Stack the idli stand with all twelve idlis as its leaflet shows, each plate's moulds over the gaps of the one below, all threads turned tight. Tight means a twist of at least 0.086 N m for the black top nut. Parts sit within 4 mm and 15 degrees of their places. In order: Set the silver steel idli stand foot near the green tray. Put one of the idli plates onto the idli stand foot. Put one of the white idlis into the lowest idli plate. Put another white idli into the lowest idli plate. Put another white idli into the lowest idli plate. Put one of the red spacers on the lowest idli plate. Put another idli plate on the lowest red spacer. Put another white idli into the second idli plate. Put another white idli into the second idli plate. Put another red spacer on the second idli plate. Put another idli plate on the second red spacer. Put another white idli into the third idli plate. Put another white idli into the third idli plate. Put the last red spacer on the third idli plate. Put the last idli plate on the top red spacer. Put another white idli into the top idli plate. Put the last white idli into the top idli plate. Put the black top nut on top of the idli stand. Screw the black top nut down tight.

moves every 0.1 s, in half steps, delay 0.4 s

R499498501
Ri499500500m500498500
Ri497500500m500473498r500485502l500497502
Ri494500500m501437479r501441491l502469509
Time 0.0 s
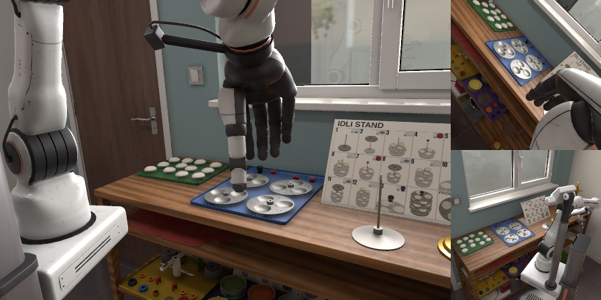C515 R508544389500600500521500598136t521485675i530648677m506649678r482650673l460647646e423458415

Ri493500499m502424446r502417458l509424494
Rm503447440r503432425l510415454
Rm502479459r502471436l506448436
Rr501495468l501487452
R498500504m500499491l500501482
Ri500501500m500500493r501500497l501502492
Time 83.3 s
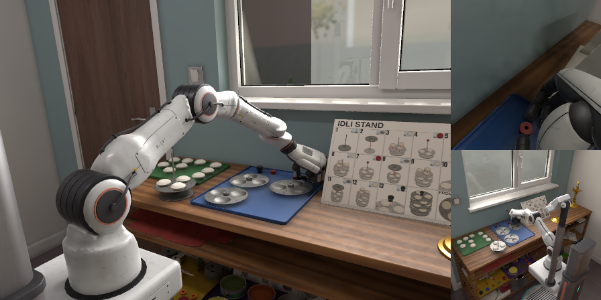C515 R580623572511593536596500471013t524543654i524592656m509561605r486557594l470555585e479527478

Rt500503500i500495500
Rt500499500i500499499
Rt501501499i501497498m500501498r500500497l501501498
Rt501502499m500500495r500500496l501501496
Rt501504499i501496499r500500496
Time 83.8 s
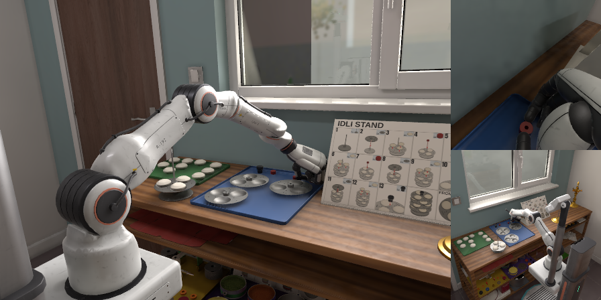C515 R580623572511593536596500471008t524545654i525587657m509561605r486557594l470555585e479527478

Rm500500495r500500496l501501496
Rt500504499m500500496r500500496l501501497
Rm500500496r500501496l500501497
Rm500500496r500501496l500501497
Rm500500496r500501496l500501497
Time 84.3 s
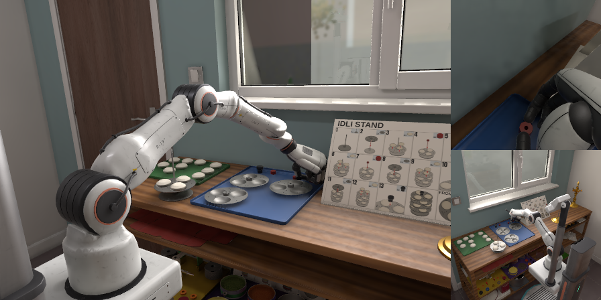C515 R580623572511593536596500471006t525545654i526585656m509561601r486557590l470556581e479527478

R499490498t501506498i501494498m500501497l500501497
R499476498t501508497i501493497m500501497r499501497l500501497
R482460497500496500500m500501497
R454452494500486500500t501508497i501493497m500501497r500502498
R428452491500476500500t501508497r500502498l500500499
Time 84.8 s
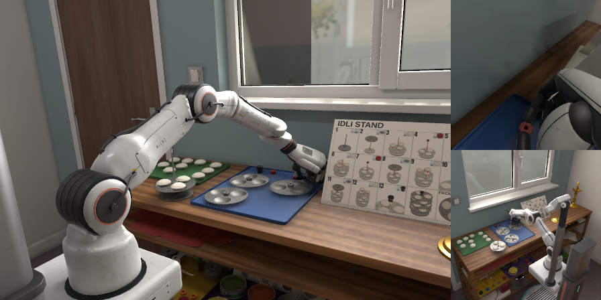C515 R580623572511593536596500471006t524546655i526585657m509562594r486558584l470558576e479527478

R418460490500470500500m500501499
R415466489500466500500
R415470489498464501500
R413472489499464503500
R411472490499464503500
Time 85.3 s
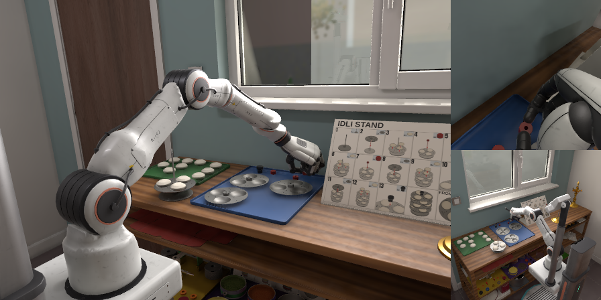C515 R574614571508593537598500478006t524547654i526584657m509563590r486559581l469559573e474515474

R411472490499462503500
R413472489499462503500
R415474489499464503500
R422476492499468503500
R425478493499468503500
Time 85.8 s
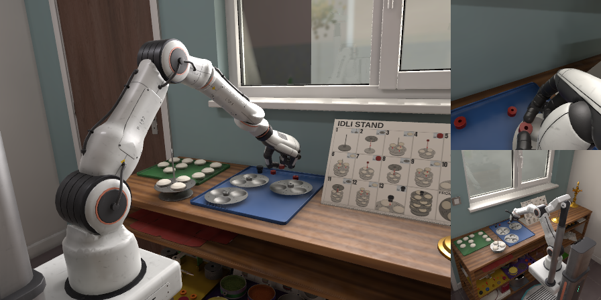C515 R547605569496593537599499513006t524547654i526584657m509564589r486560580l469559573e463498462

R423476494500468504500
R423474494500468504500
R421474495499468503500
R419472494501466502500
R413470493501464502500
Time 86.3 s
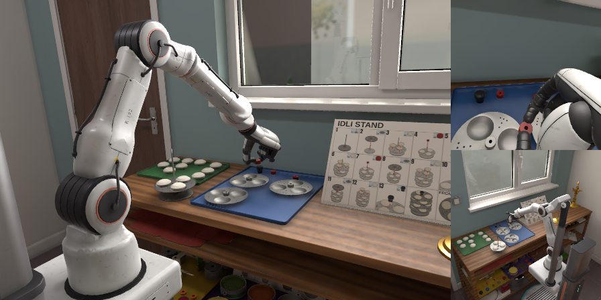C515 R525598566485593534590499543006t524547654i526584657m509564589r486560580l469559573e455489452

R413470493499464503500
R413470493500462504500
R412470491500462504500
R410468492499464503500
R410468492499464503500
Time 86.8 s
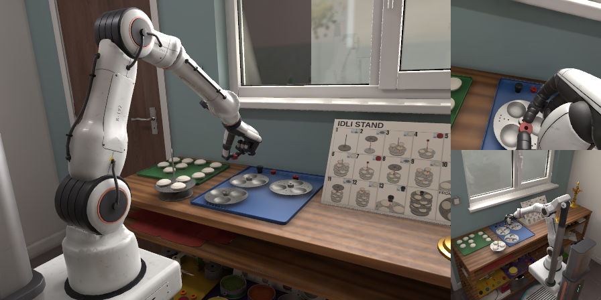C515 R503591564476593528574499568006t524547654i526584657m509564589r486560580l469559573e447484444

R412470491499462503500
R412470491500462504500
R413470493500464504500
R416470494499464503500
R430476494499470503500
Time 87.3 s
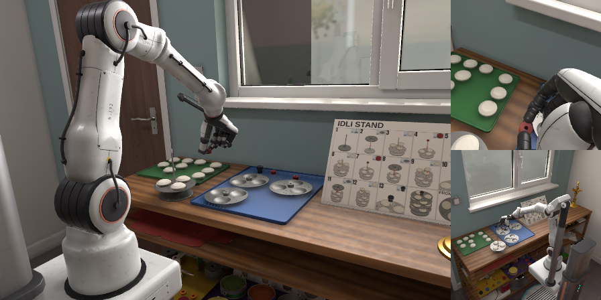C515 R481584562469593519551499586006t524547654i526584657m509564589r486560580l469559573e441481438

R450482496499480503500
R475490497500488504500
R491494496
hold
hold
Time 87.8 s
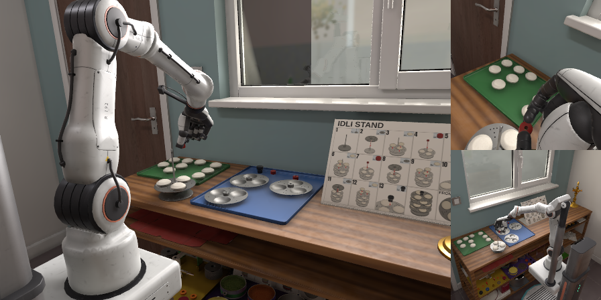C515 R456577560465593506517500598006t524547654i526584657m509564589r486560580l469559573e438480435

R500498500
R496500500t503508497r500501499
R487502501
R478502502
R473502503
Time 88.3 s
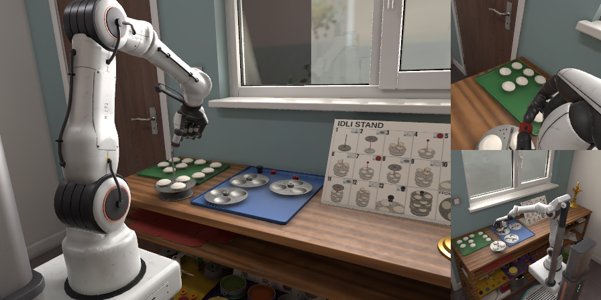C515 R453575559463593505512500599006t524547654i526584657m509564589r486560580l469559573e438480435

R480506503
R488508500
hold
R499500498502500499500
hold
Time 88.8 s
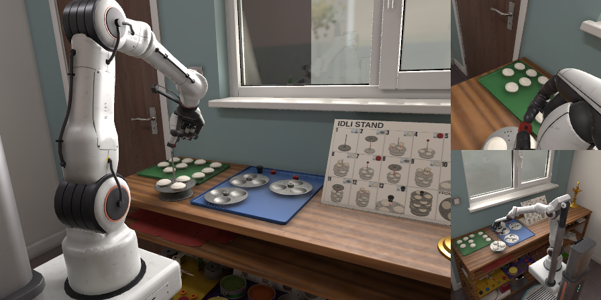C515 R448576561462593504512500599006t526547654i526584657m509564589r486561579l469559572e437480435

hold
R503496498
R505496497
hold
hold
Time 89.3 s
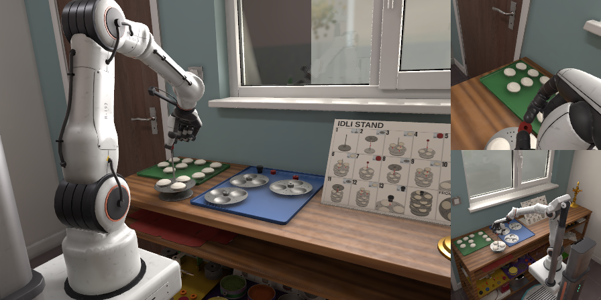C515 R447578561463593505512500599006t526547654i526584657m509564589r486561579l469559572e437480435

hold
R501502497
R501506497
R501508497
R501508497
hold
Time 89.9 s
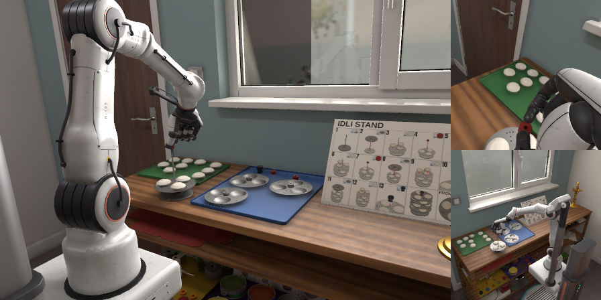C515 R447578561463593505512500599006t526547654i526584657m509564589r486561579l469559572e437480435

hold
hold
R501508497
R501518497
R501532497
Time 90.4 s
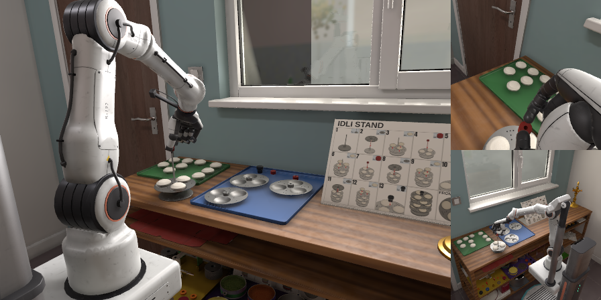C515 R448580561463593505512500599006t526547654i526584657m509564589r486561579l469559572e437480436

R501542497t500508497
R499550498
R501550497
R501550497
R502548499
R501550497
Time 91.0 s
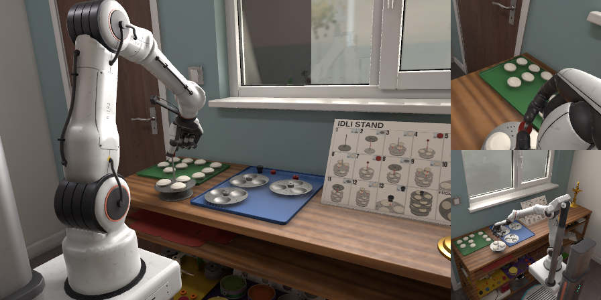C515 R448586561463593505512500599006t526547654i526584657m509564589r486561579l469559572e438481439

R501548497
R500540500
R500532500
R501524497
R501516497
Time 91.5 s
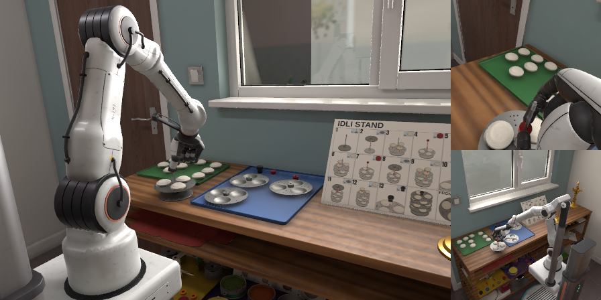C515 R447601561463593504512500599006t525547654i526584657m509564589r486561579l469559572e441483445

R502508499
hold
hold
Rt501506498i501495498
Rt500502499i500498499
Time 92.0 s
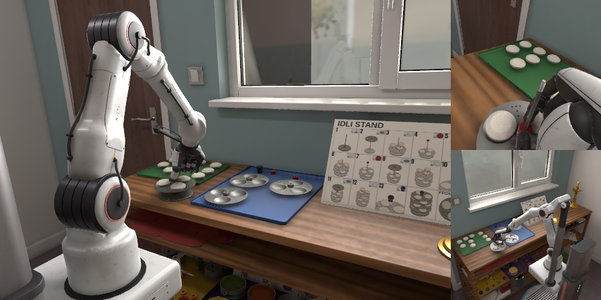C515 R447609560463593504512500599006t525547654i526584657m509564589r486561579l469559572e443485450

Rt500499500i500501500
Rt500499500i500501500
Rt500499500i500502500
R499498498t500498500i500502500
Rt500494500i499507500m500499502r500499502l500499502
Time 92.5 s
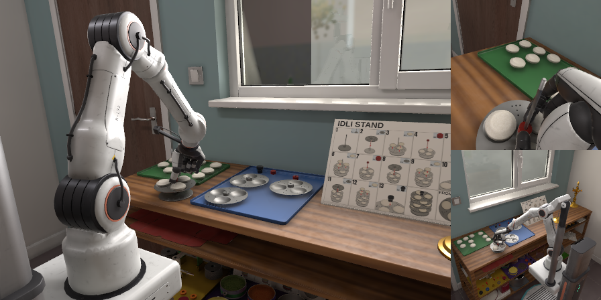C515 R448610561463593505512500599007t525546655i526584657m509564589r486561579l469559572e443485450

Rm500499508l500500504
Rt500498500m500497511r500497508l501498504
Rm500499510r500498506l501498507
R501496497m500500507l501499505
R501486497m500501504r500500503l500501504
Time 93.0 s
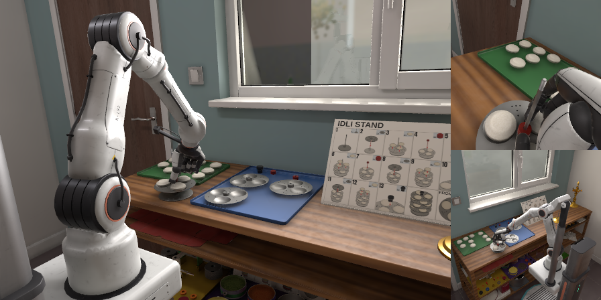C515 R447610561463593505512500599014t525541655i525590657m509563591r486560581l468558574e443485450

R503472498m500500503r500500503l501500502
R517452494t499501500r500500503l500500502
R531434493r500500503
R529418494r500500503l500499501
R518412496l501499501
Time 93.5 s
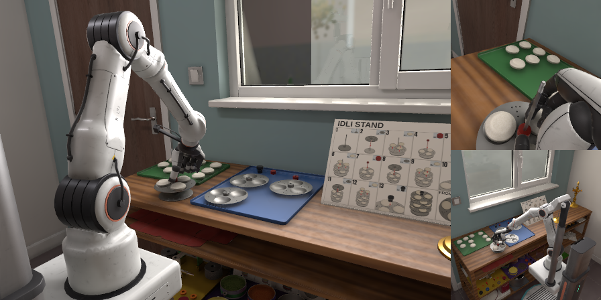C515 R448608561463593505512500599016t525541655i525593657m509562604r486558588l469557581e442485450

R508414495r500499502
R503418498l501499501
R499436498
R499460498
R499482498
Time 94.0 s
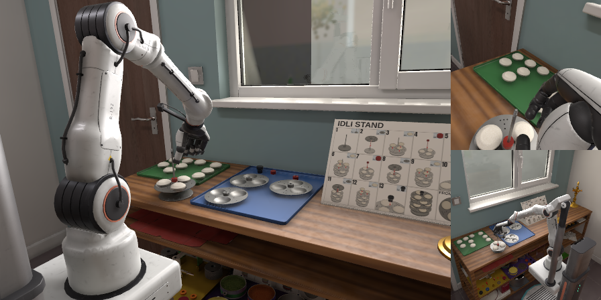C515 R453589560463593505513499599015t524541655i525593657m509562605r486558593l469556584e440481441

hold
hold
R510506494498498501500t500497500i499502499
R523518488498494501500
R543534478500490500500
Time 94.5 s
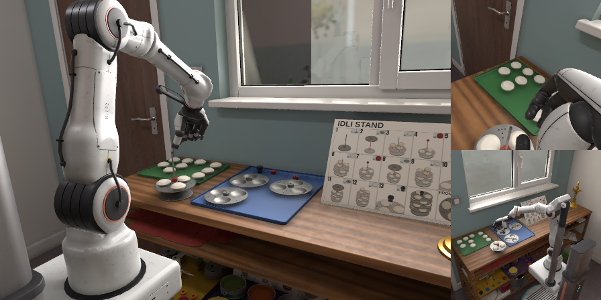C515 R453577560463593505512500599014t524541655i525593657m509562605r486557594l470555585e438480436

R559546470500488500500
R566552466501486502500
R569556466501486502500
R570558465500484500500
R569556466500484500500
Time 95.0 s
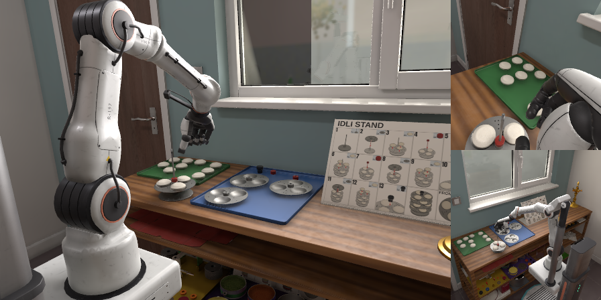C515 R460582557463593502507500600018t524539655i524595656m509562605r486557594l470555585e441481438

R568556465500486500500
R569556464499486498500
R566554466499484498500
R561550469500486500500
R546538476500490500500
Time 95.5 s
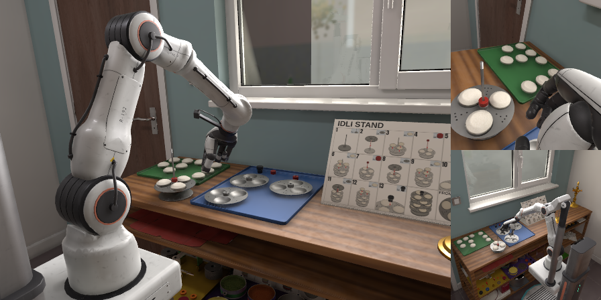C515 R479598547462593498492499600018t524538655i524595656m509562605r486557594l470555585e453486447

R530524484499494498500
R512510493
R502502496
hold
hold
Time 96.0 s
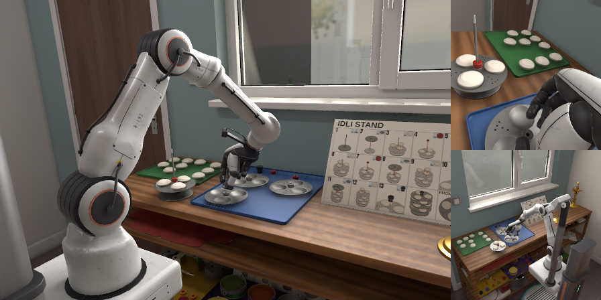C515 R494611539463593493480499598018t524538655i524595656m509562605r486557594l470555585e467495453

R499504506500502500500
R499510513500506500500
R497520514500506500500
R495526510500504500500
R498524504
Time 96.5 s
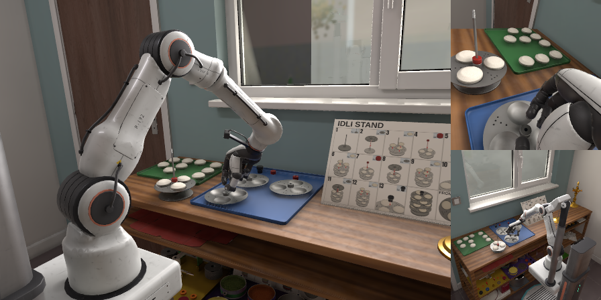C515 R495612539463593493480500598018t524538655i524595656m509562605r486557594l470555585e468495453

R500520500
R499516498
R499514498
R499506498
hold
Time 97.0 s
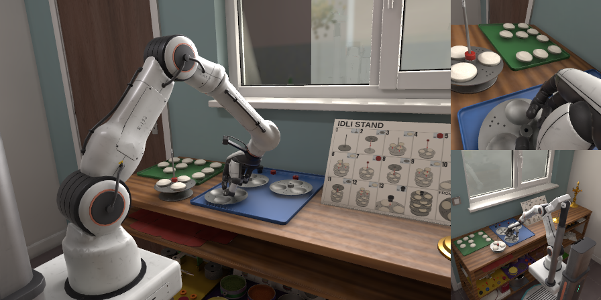C515 R495618542463593493483501599018t524538655i524595656m509562605r486557594l470555585e470498456

hold
Rt500506500i500496500
hold
Ri501496500
Ri501496501
Ri501496501
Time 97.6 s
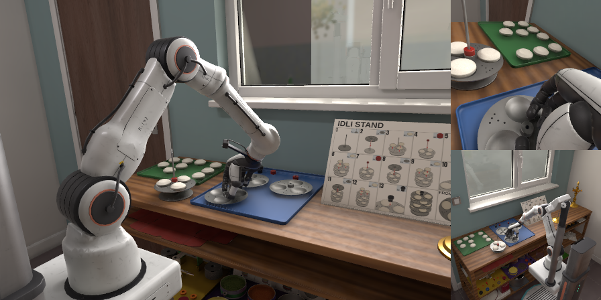C515 R495621542463593494484500599018t524539654i524594656m509562605r486557594l470555585e471499457

Rt500501500i500496500
Rt500503500i500495500
Ri500495500
Rt500499500i499500500
Rt500504498i500496498m500500498r500501498l500500499
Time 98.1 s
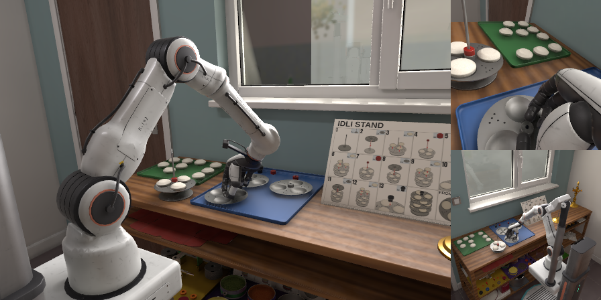C515 R495621542463593494484500599009t525545654i526588656m509562605r486557594l470555585e471499457

Rt501510496i502491495m500500495r500500496l501500496
Rt501514494i502487493r500500496
Rt501511496i502489495m500500495r500500496l501501496
Rt500507498i501492497m500500496r500500496l501501496
Rt500505499i501494498m500500496r499500496
Rm500500496r499501496l500501497
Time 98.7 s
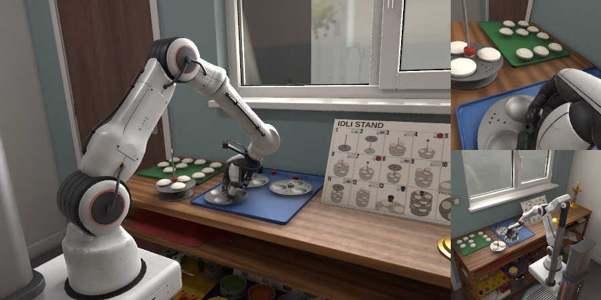C515 R495621542463593494484500599005t525547653i526584656m509562602r486557591l470555582e471499457

Rm500500496r500501496l500501497
R499494498t500506498i501493497m500500496r500501496l500501497
R499486498t500505498i501494497m500501496r500501497l500501497
R496468500r499501497
R489446502500502500500m500502498r499502498l500501498
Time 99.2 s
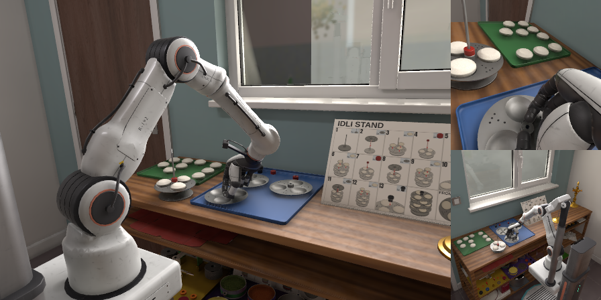C515 R495621542463593494484500599005t525547654i525584656m509562595r486557585l470557576e471499457

R478428507500504500500t501506498i501493497l500501499
R467416511500508500500t501508497i501492496m500501499r500502499
R459412514500512500500t502509496i502490495r500502499
R455412514500512500500t501511496i502489495
R453412515500512500500t501512495i502488494
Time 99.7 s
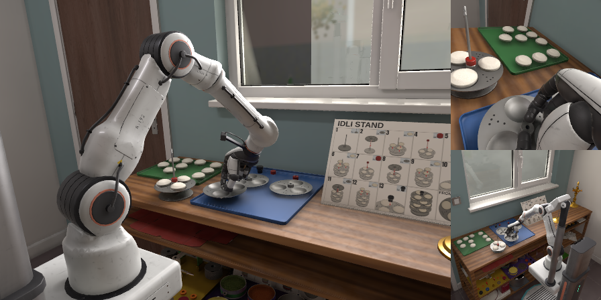C515 R494614542463593494484500599006t524547654i525584656m509563590r486559580l469558573e468496455

R451414516500512500500t502514494i503486493
R447416517501512502500
R443420519499512503500i503485493
R437428520498512501500t502514494
R429434523500512500500
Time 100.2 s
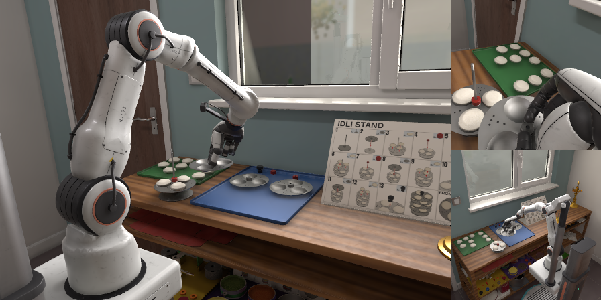C515 R482589547463593498496500600006t524547654i525584656m509564589r486561579l469559572e454486445

R422452526500512500500
R415474530501512502500
R419496529503512501500
R432512524502510499500
R453522515501508502500
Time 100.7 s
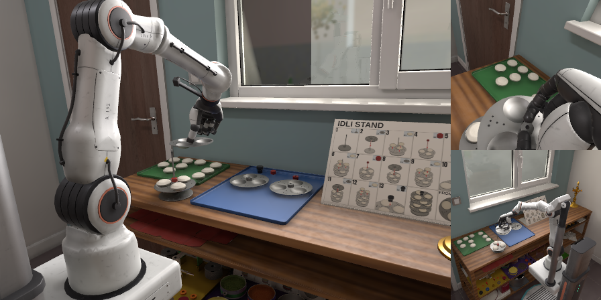C515 R465570554463593503508501600005t524547654i526584657m509564589r486561579l469559572e441480435

R477524505501506502500
R494516499
R501506497
hold
hold
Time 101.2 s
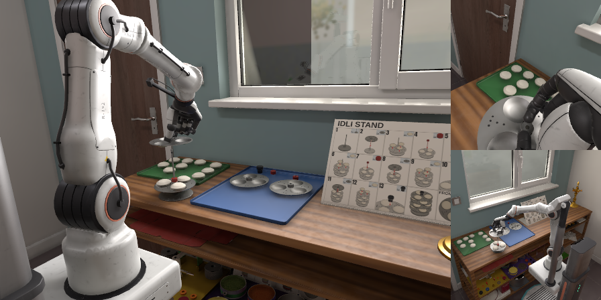C515 R447572561463593506518501598005t524547654i526584657m509564589r486561579l469559572e435479432

hold
hold
hold
R502498499
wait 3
R501500497502504499500
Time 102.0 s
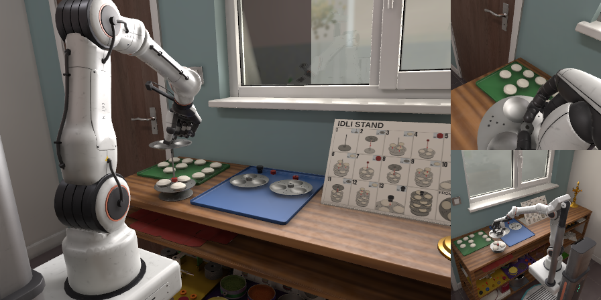C515 R447574561463593507518500598005t524547654i526584657m509564589r486561579l469559572e435479432

R502504496502506499500
R501506497500506500500
R501506497
R501502497500502500500
hold
hold
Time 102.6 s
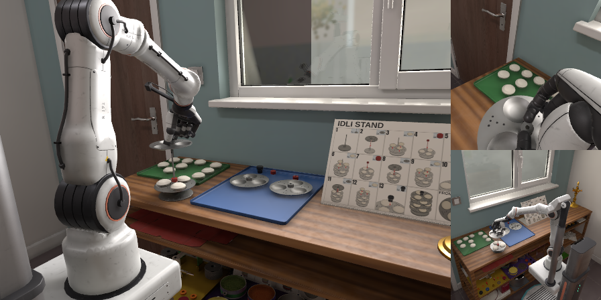C515 R447574561463593508521500598005t524547654i526584657m509564589r486561579l469559572e435479432

hold
R501502497
R500508496
R500512496t503515494
R501510497
hold
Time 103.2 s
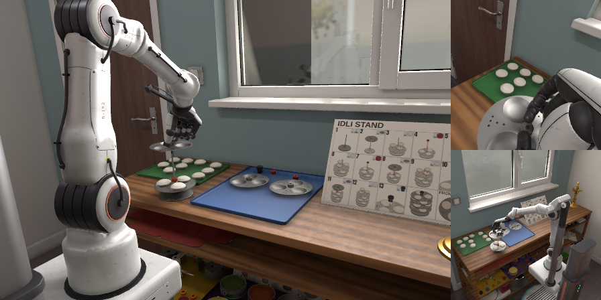C515 R447575561463593508523500597005t524547654i526584657m509564589r486561579l469559572e435479432

R501500497
hold
hold
R501506497
R501518497
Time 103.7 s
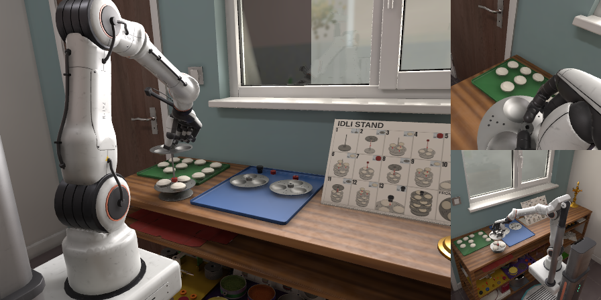C515 R447578561463593508523500597005t525547654i526584657m509564589r486561579l469559572e435479433

R502534499
R502546499
R501552497
R501552497
R500550500
R499550498
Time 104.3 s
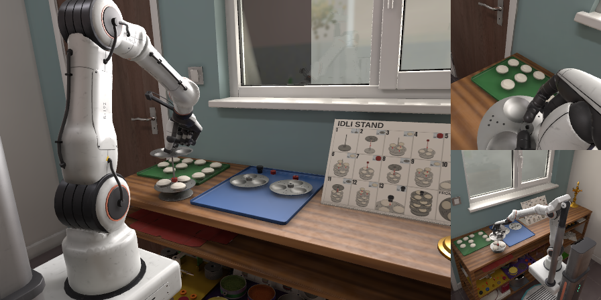C515 R447583561463593508522500597005t525547654i526584657m509564589r486561579l469559572e436479434

R501544497
R502538499
R502526499
R501518497
hold
